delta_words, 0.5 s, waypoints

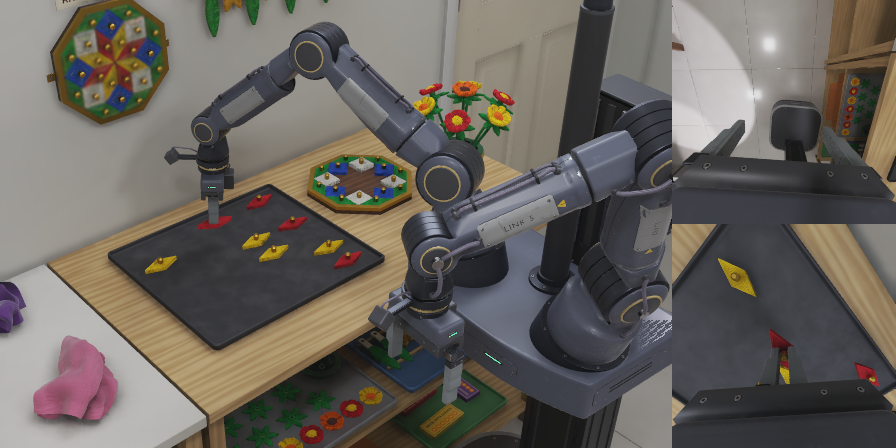R -267 1101 1700, -5 100 -1, -7 0 100, 11. L 126 910 993, 0 100 0, -59 0 81, 110. Base. Camera 1189, 0 55 83, 100 0 0

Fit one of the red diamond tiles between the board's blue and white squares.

R right 127 away 159 cw 28 close 4 L right 0 tipaway 0 B500500500
